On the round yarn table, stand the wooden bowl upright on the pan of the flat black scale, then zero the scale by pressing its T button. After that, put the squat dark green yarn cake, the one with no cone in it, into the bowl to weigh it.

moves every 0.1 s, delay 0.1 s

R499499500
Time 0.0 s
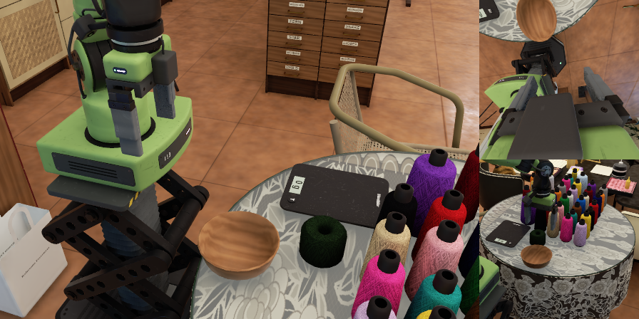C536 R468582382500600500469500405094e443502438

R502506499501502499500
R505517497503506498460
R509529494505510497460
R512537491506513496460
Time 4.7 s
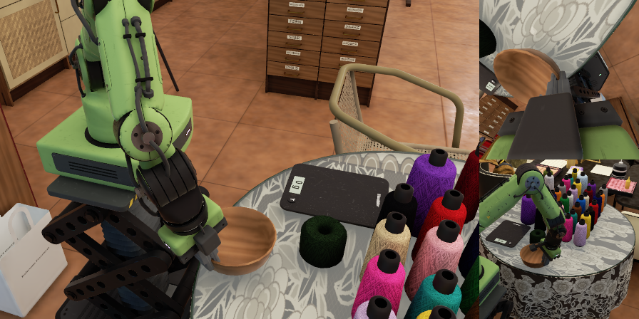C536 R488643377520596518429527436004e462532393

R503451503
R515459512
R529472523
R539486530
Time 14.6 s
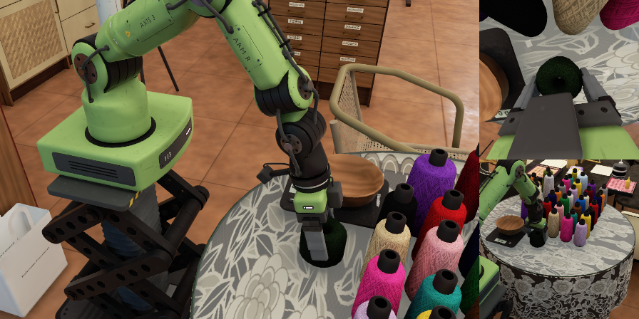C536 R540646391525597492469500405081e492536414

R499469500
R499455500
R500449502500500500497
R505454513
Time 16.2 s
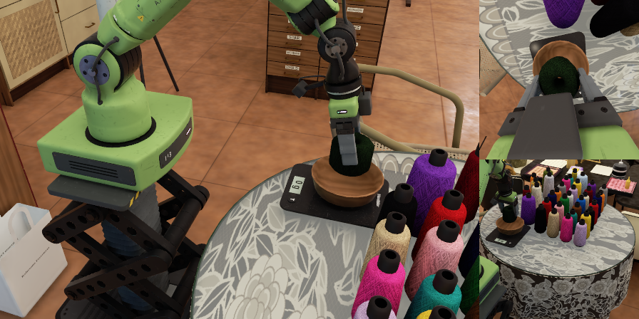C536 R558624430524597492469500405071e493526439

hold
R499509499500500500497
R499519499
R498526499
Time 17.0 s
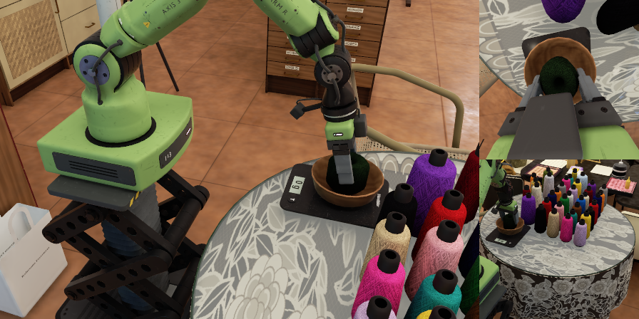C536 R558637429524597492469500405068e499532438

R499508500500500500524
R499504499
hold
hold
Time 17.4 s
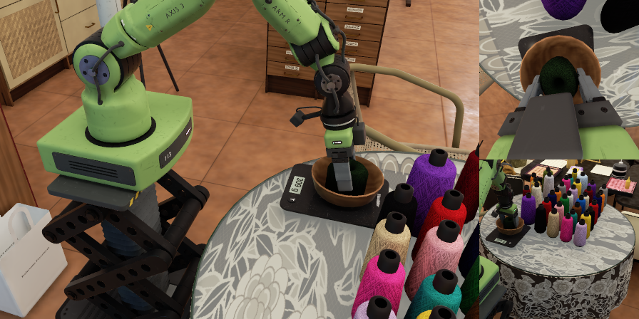C536 R558641430524597492469500405075e501535438

R499498500
hold
hold
hold
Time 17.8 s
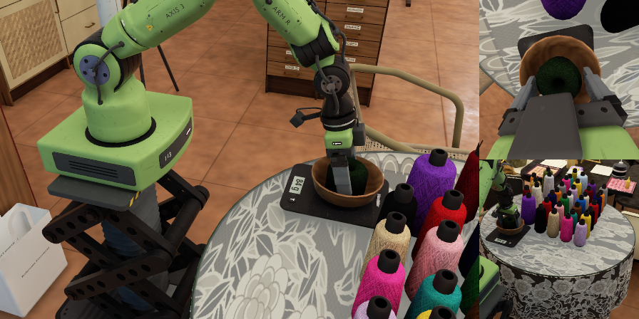C536 R558641430524597492469500405091e501535438

R497484500
R494468501500500499503
R486458504
R477455506
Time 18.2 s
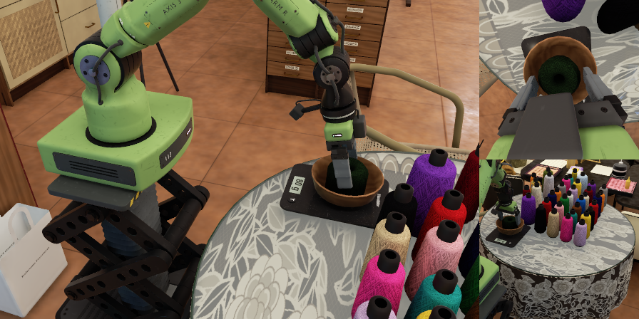C536 R557634430525597492469500405091e497530438

R472457508
R471463508
R476473507
R484482504
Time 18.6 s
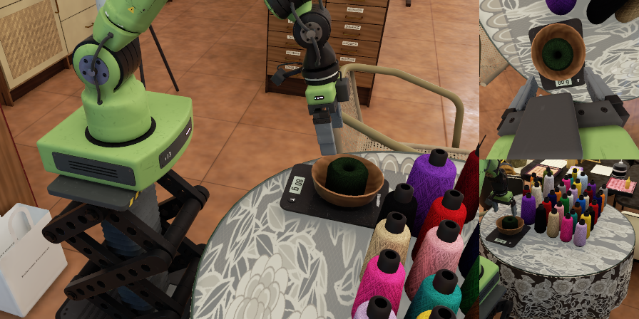C536 R546617433526596492469500405094e483516441

R492491502
hold
hold
hold
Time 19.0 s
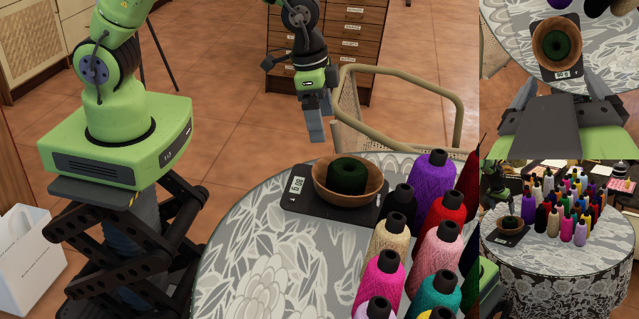C536 R542612435525596492469500405094e478513443

hold
hold
hold
hold
hold
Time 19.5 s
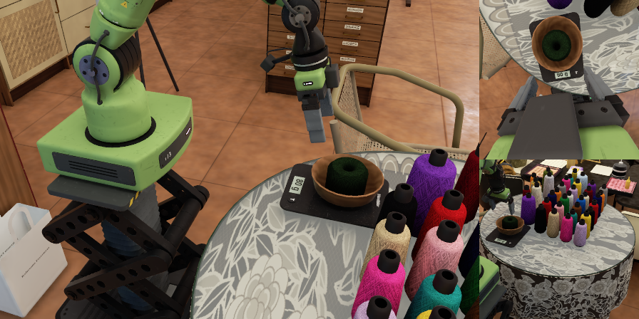C536 R542612435525597492469500405094e478513443

hold
hold
hold
hold
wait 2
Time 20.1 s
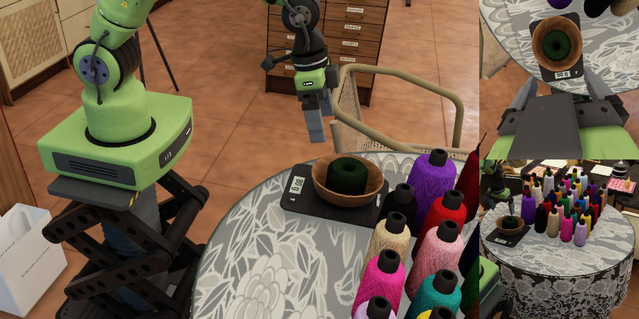C536 R542612435525597492469500405094e478513443

done
